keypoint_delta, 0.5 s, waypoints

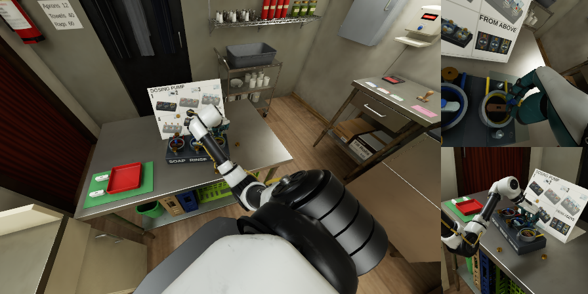R -15 542 544, 0 100 0, 35 0 94, 4, tips 15 37 124, 24 55 126, 7 57 125, -10 40 58, -21 40 53. Base. Head -40 50. Camera 682, 0 77 64, 100 0 0

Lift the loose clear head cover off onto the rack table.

R530499519504499503496499496t501510496i498495498m499494497r500501498l500501498 B500500500
